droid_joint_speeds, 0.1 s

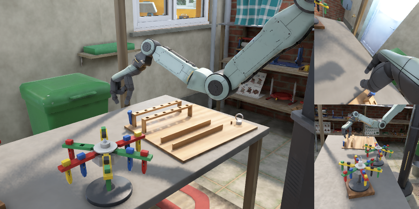R joints -44 36 79 19 -80 -18, 512 550 171, -11 6 -99, 39 92 2, 13, tips 19 34 149, 20 78 150, 8 53 90, -13 48 79. Torso joints 704. Base. Camera -681 539 582, 93 -11 -34, -13 -99 -2

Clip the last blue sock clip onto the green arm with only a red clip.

[0.18, 0.13, -0.37, -0.17, 0.22, -0.33, 0.89, 0.000, 0.000, 0.000, 0.000, 0.000, 0.000, 0.000, 0.000, 0.000, 0.000, 0.000, 0.000, 0.000, 0.000, 0.000, 0.00]
